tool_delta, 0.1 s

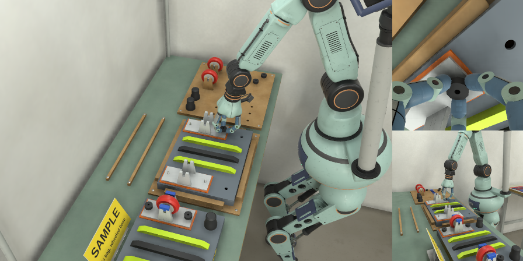R 112 1020 1120, -14 99 4, 4 5 -100, 19, tips 0 -17 146, 15 9 146, -15 10 147. Base. Camera 1074, 1 68 73, 100 -1 0

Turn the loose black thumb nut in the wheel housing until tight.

R500500499500499557485t500516492i481488488m518487488 B500500500
